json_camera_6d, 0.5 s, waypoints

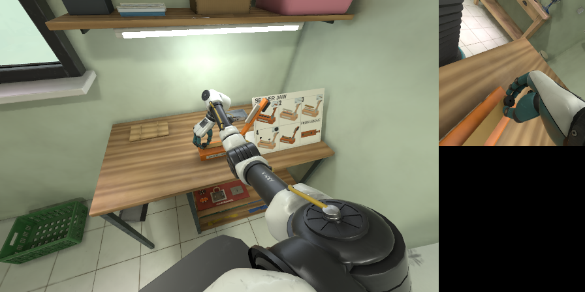R -76 -9 780, -2 68 73, -83 40 -40, 24, tips 15 26 125, 24 65 126, 6 67 126, -10 40 66, -21 39 60. Base. Head -34 45. Camera 1449, 2 -68 -73
{"arm": {"position": [-0.076, -0.009, 0.780], "rotation": [0.561, 0.612, -0.557, -0.827, 0.396, -0.398], "gripper": 0.024, "thumb": [0.015, 0.026, 0.125], "index": [0.024, 0.065, 0.126], "middle": [0.006, 0.067, 0.126], "ring": [-0.010, 0.040, 0.066], "little": [-0.021, 0.039, 0.060]}, "base": [0.000, 0.000, 0.000], "head": [-0.595, 0.787]}

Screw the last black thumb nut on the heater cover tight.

{"arm": {"position": [-0.076, -0.009, 0.781], "rotation": [0.254, 0.711, -0.656, -0.967, 0.177, -0.183], "gripper": 0.005, "thumb": [0.016, 0.040, 0.121], "index": [0.023, 0.059, 0.123], "middle": [0.006, 0.060, 0.123], "ring": [-0.010, 0.040, 0.062], "little": [-0.020, 0.039, 0.057]}, "base": [0.000, 0.000, 0.000], "head": [-0.592, 0.788]}
